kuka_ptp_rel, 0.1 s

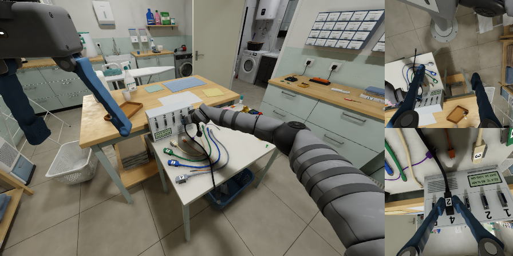R joints 83 14 -95 66 -133 42 -153, 786 47 137, 66 40 -64, -53 85 -1, 18. L joints -10 137 57 119 -68 114 -149, 282 190 473, 0 0 -100, -14 99 0, 124. Camera 106 1 619, 79 0 -62, 0 -100 0

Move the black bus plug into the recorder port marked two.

R: PTP_REL {A1 0.01, A2 0.05, A3 -0.01, A4 0.08, A5 -0.05, A6 0.01, A7 0.06}
R: GRIP(0.0)
